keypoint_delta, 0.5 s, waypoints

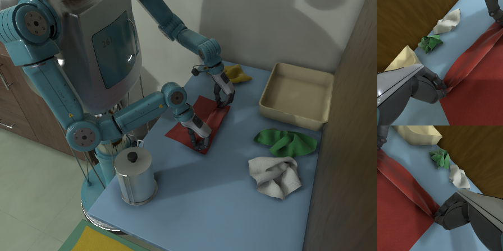R 24 754 684, -16 98 7, 92 18 -36, 0, tips 13 45 122, 18 55 125, 4 54 124. L 125 754 907, -15 98 9, -85 -17 50, 0, tips 16 -45 123, 23 -56 125, 4 -53 125. Base. Camera 1582, 0 70 72, 100 0 0

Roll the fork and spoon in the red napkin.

R495502501509503496509501495t505519491i501483493m500495497 L495502503511503495511501495t502479490i497516493m501506497 B500500500
